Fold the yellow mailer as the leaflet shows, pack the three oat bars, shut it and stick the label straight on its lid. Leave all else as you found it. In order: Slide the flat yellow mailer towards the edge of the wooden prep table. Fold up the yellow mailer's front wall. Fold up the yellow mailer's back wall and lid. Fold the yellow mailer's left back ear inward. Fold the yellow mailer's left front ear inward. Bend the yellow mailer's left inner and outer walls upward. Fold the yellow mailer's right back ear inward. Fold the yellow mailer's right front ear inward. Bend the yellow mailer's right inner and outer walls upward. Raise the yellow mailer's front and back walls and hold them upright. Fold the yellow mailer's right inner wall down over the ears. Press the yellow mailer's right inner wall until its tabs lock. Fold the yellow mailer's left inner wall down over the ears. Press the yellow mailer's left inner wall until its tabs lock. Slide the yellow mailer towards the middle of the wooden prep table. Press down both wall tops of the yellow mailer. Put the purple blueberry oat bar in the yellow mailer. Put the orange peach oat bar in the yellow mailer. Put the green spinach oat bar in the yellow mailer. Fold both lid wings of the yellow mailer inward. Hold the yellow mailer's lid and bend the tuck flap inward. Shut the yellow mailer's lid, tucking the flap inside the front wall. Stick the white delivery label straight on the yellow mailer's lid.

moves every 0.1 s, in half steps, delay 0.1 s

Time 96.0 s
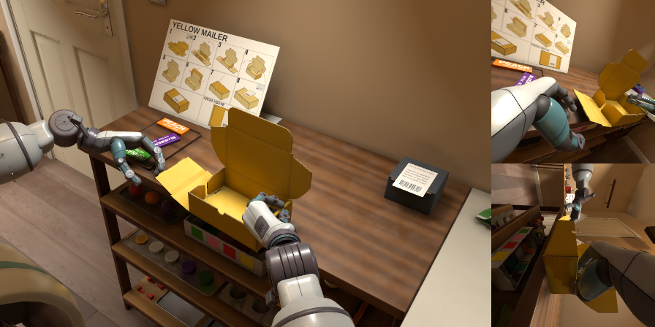C537 R523682446543545579423472557000t517549652i530570655m505568655e537670277 L439689494560553440430500429044t521482653i529414655m506420655e301668434

L502502502t500488500i500511500m500505500
Lt500489500i500506500
Lt500489500i500504500
Lt500488500
Lt500497499i500503499m500502499
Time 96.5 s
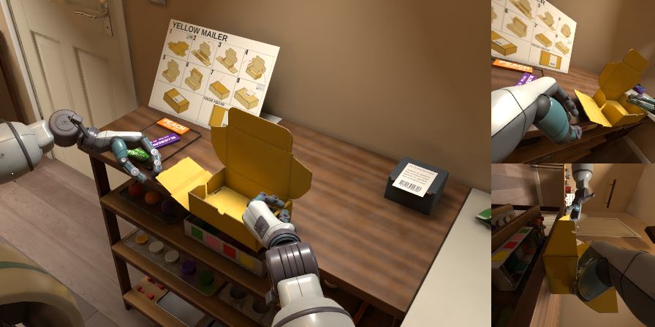C537 R523682446543545579423472558000t517549652i530570655m505568655e537670277 L439689494560553440430500429018t521465653i529426655m506426655e302668434

Lt501491497i500508497m500504498
L500500500502502502500t500498500i501500500m499500500
R502508500 L501500492509500509500t500498500i501500500m500499500e482474511
R502512500 L503498480519496519500t501492498i500504499m500502500e467454517
R502514500 L506498473522494524500t500502501i500498501m500499501
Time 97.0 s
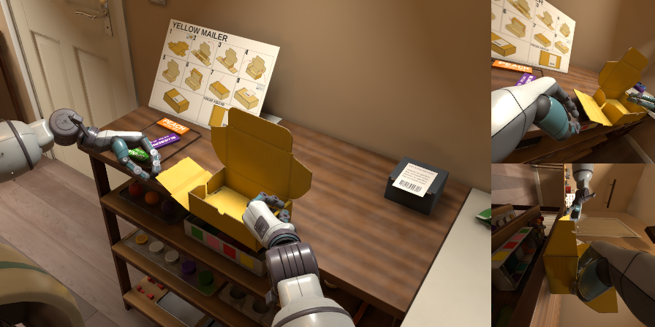C537 R523682446543545579423472557000t517549652i530570655m505568655e537671277 L439690493558558443430500429009t522458652i530429654m506428654e298663436

L510500473521496522500t500502501i500498501
L518498477512498514500t499504502i500495502
L526492478i500496500m500498500
R504514501 L532484479500502498500t500501500m500497500
L535472481501506492500m500498500
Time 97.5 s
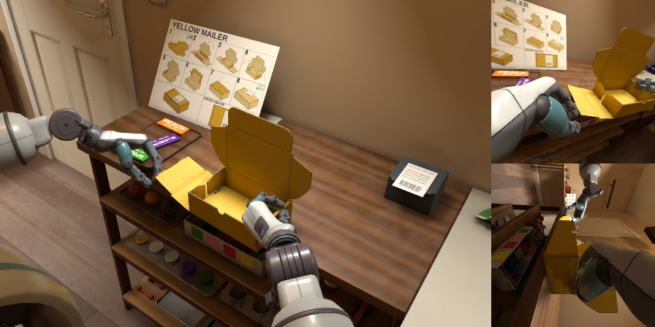C537 R523682446543544579423472557000t517549652i530570655m505568655e537671277 L443689487551572452432500427011t521458653i530427655m506426655e297659439

L537464486501514484500i500498500
R502514502 L540462488502520478500t500499500i500500501m500501500
L544464493504522474500t500498500i500501500
L545466495508524475500t500493499i500504499m500502499
L547472497511524480500t501488496i500507497m500505498
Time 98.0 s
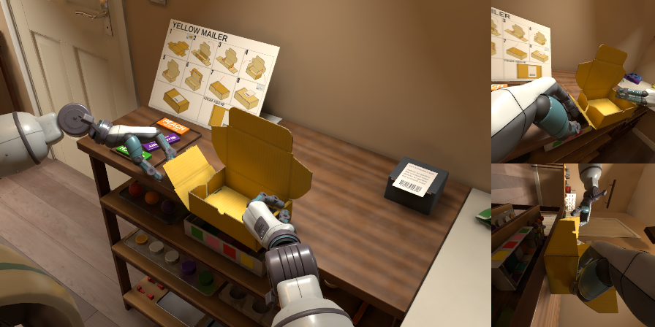C537 R523682446543544579423472557000t517549652i530570655m505568655e537671277 L453678483555564446423515438011t522458653i530426655m506426655e308667439

L551474498517522482500t500501500i500500501m500501500
L551480498523520483500
L551484500529518486500t499509502i500492502m500496501
L547488499531518487500t500508501i500489501m500494500
L543492497531520487500t500510500i500485500m500491500
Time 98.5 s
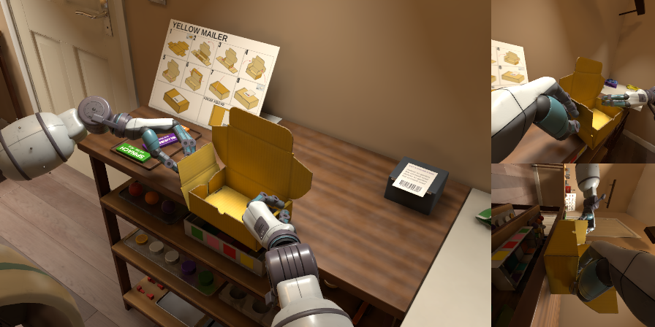C537 R523682446543544579423472557000t517549652i530570655m505568655e537671277 L466672482554567449416538460011t521458653i530427654m506426654e324674441

L536498492531520487500t500511500i500482500m500489500
L528502490531518487500t500509500i500484499m500491500
L520506489529518486500i500488499
L518508489528518488500i500493500e525508498
L518510489530518489500i500497501e522506500
